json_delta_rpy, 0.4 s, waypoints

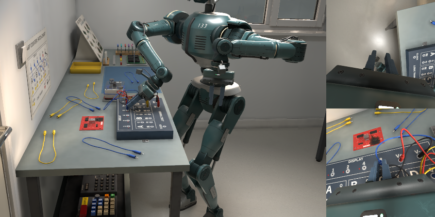R 506 23 70, 63 -38 -68, -51 -86 0, 10. L 383 434 186, 12 9 -99, 57 -82 -1, 26. Base. Camera 1304 1274 628, -58 -73 -36, -79 61 4

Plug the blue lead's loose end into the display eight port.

{"right": {"position": {"x": 1.1, "y": -0.1, "z": 0.1}, "rotation": {"roll": 0.0, "pitch": 0.5, "yaw": 0.0}, "grip": 0.00}, "left": {"position": {"x": 1.3, "y": 0.2, "z": -0.7}, "rotation": {"roll": 0.0, "pitch": 0.1, "yaw": 0.0}}, "base": {"forward": -0.1, "left": 0.0, "turn_left": 0.0}}
